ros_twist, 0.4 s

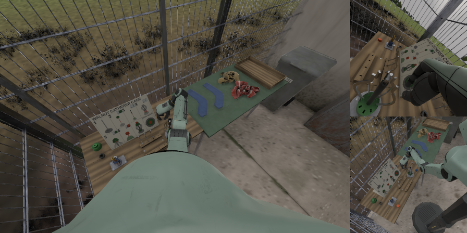R 646 31 149, -1 9 -100, -6 99 9, 3, tips 19 40 148, 21 73 150, 9 52 83, -14 49 78. Base. Camera 102 -9 979, 55 -6 -83, -10 -99 0

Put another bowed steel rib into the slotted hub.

twist: {linear: {x: -0.100, y: 0.197, z: -0.045}, angular: {x: 0.05, y: 0.02, z: 0.31}}
gripper: {position: 0.004}
thumb: {thumb_x: 0.000, thumb_y: 0.000, thumb_z: 0.000}
index: {index_x: 0.000, index_y: 0.000, index_z: 0.000}
middle: {middle_x: -0.002, middle_y: 0.001, middle_z: 0.012}
ring: {ring_x: 0.000, ring_y: 0.000, ring_z: 0.000}
cmd_vel: {linear: {x: 0.000, y: 0.000}, angular: {z: 0.000}}
